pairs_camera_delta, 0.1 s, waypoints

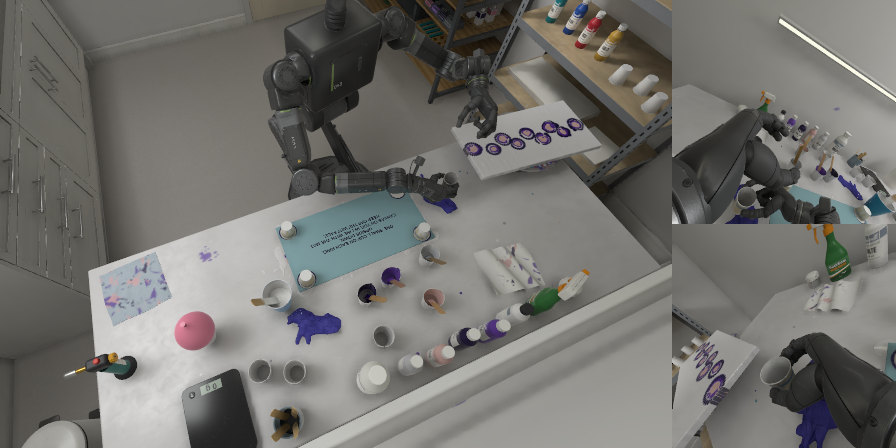R 407 -154 1212, 68 -38 63, 65 71 -27, 38, tips 15 20 124, 24 73 125, 6 73 125, -10 41 59, -21 40 53. L 405 -288 1014, -59 81 -1, -74 -53 40, 52, tips 15 -13 124, 23 -81 125, 6 -81 125, -10 -40 66, -21 -39 60. Base. Camera 1097, 0 -46 -89

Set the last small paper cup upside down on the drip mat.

R: position x=-23 y=+2 z=-58 rotation rx=+16.1 ry=+3.7 rz=+4.1 grip=-16 thumb thumb_x=+1 thumb_y=+6 thumb_z=-1 index index_x=+0 index_y=-4 index_z=+0 middle middle_x=+0 middle_y=-4 middle_z=-1 ring ring_x=-1 ring_y=+1 ring_z=-1 little little_x=+0 little_y=+1 little_z=-1 | L: position x=-25 y=+28 z=-20 rotation rx=-6.6 ry=-4.6 rz=-3.0 grip=+1 thumb thumb_x=+0 thumb_y=+0 thumb_z=+0 index index_x=+0 index_y=+0 index_z=+0 middle middle_x=+0 middle_y=+0 middle_z=+0 ring ring_x=+0 ring_y=+0 ring_z=+0 little little_x=+0 little_y=+0 little_z=-1 | base forward=+0 left=+0 turn_left=+0.0
